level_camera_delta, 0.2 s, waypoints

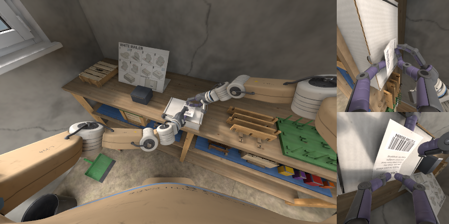R 134 529 470, -50 78 37, -83 -55 4, 6, tips 0 -12 146, 0 11 146. L 101 512 387, 47 43 77, 15 -90 40, 25, tips 0 18 146, 0 -23 149. Base. Head 0 52. Camera 620, 0 79 61, 100 0 0

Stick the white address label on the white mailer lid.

R502503500500500499509t500491503i500500500 L500500497500500500497t500500500i500504497 B500500500
